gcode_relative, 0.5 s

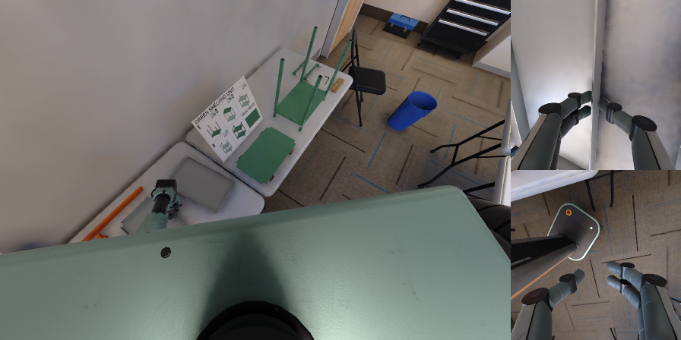R 124 -243 209, -3 7 -100, 59 -80 -7, 31, tips 0 -25 145, 12 23 146, -12 23 146. L 336 390 24, -26 26 -93, 66 -66 -37, 6, tips 0 12 145, 12 -11 147, -12 -13 146. Base. Camera 111 -9 929, 41 -6 -91, -15 -99 0

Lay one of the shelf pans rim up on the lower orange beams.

T1 G91 G1 X0.0 Y0.0 Z0.0 A0.0 B0.0 C0.0 S31.4
T2 G91 G1 X0.0 Y0.0 Z0.0 A0.0 B0.0 C0.0 S0.0
T2 M100 (thumb) 0.0 -19.5 -9.3
T2 M100 (index) 0.0 15.0 -7.8
T2 M100 (middle) 0.0 14.4 -6.2
